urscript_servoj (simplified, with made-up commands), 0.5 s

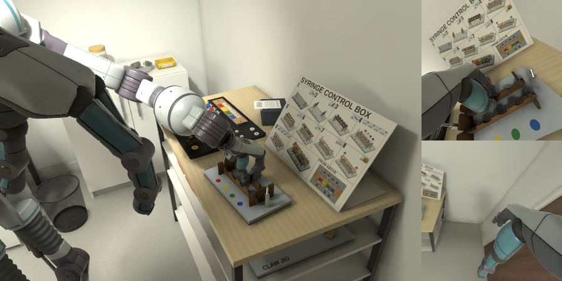R joints 76 68 -35 119 -109 96 -139, 591 -364 534, 0 0 -100, 100 0 0, 119, tips 21 -14 152, 30 130 154, 6 130 155. L joints 51 36 -56 94 14 -88 82, 731 243 48, 0 5 -100, -79 -61 -3, 2, tips 21 -47 153, 34 -69 155, 9 -69 154. Torso joints 556. Base. Camera 769 -581 729, -16 82 -54, 99 15 -7
right: servoj([1.3216, 1.1809, -0.6156, 2.0856, -1.9016, 1.6709, -2.4339])
right: rq_move(0)
right: set_thumb([0.021, -0.014, 0.152])
right: set_index([0.030, 0.130, 0.154])
right: set_middle([0.006, 0.130, 0.155])
left: servoj([0.8822, 0.6337, -0.9855, 1.6324, 0.2395, -1.5393, 1.4297])
left: rq_move(251)
left: set_thumb([0.021, -0.047, 0.153])
left: set_index([0.034, -0.069, 0.155])
left: set_middle([0.009, -0.069, 0.154])
set_torso([0.556])
set_base([0.000, 0.000, 0.0000])

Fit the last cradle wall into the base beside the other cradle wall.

left: rq_move(246)
left: set_thumb([0.021, -0.046, 0.153])
left: set_index([0.034, -0.070, 0.155])
left: set_middle([0.009, -0.070, 0.154])
set_base([0.000, 0.000, -0.0001])
